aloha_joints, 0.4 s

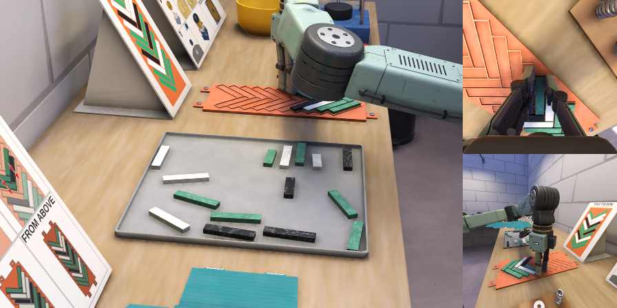R joints -14 102 78 96 77 100 141, 647 -294 27, 0 0 -100, -70 -71 0, 14. Torso joints 544. Base. Camera 564 1111 586, 13 -88 -46, -99 -15 1
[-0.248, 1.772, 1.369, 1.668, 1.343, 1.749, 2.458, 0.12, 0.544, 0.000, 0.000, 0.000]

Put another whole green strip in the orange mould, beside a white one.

[-0.250, 1.768, 1.370, 1.667, 1.345, 1.747, 2.462, 0.24, 0.544, 0.000, 0.000, 0.000]
